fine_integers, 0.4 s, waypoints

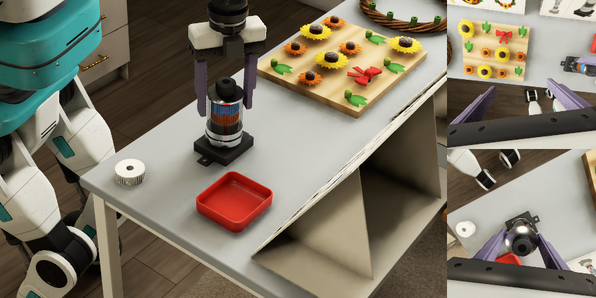R 509 -83 104, 0 0 -100, 75 66 0, 77. L 522 196 259, 0 0 -100, 0 -100 0, 128. Camera 943 -1141 889, -30 73 -61, 92 40 3
50870,-8302,10355,12912,28626,29,7746,52199,19605,25890,31413,3,-8,12800

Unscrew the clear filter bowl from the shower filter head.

50870,-8282,10299,12838,28655,15,5763,52198,19610,25898,31412,-50,-6,12800
